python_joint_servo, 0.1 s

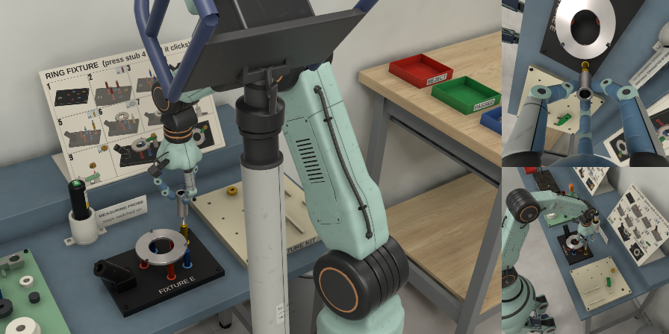R joints -11 17 103 -2 52 12, 453 91 139, 0 0 -100, 100 0 0, 21, tips 0 -19 146, 16 9 146, -15 9 147. Torso joints 276. Base. Camera -555 562 978, 69 -45 -57, -53 -85 2
arm.servo_j([-0.195, 0.301, 1.803, -0.028, 0.904, 0.214])
arm.gripper.move(0.021)
arm.move_thumb(0.000, -0.019, 0.146)
arm.move_index(0.016, 0.009, 0.146)
arm.move_middle(-0.015, 0.009, 0.147)
torso.move(0.276)
base.move(0.000, 0.000, 0.000)

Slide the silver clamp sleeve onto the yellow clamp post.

arm.servo_j([-0.192, 0.313, 1.790, -0.030, 0.917, 0.211])
arm.gripper.move(0.005)
arm.move_thumb(0.000, -0.011, 0.143)
arm.move_index(0.005, 0.003, 0.141)
arm.move_middle(-0.004, 0.003, 0.141)
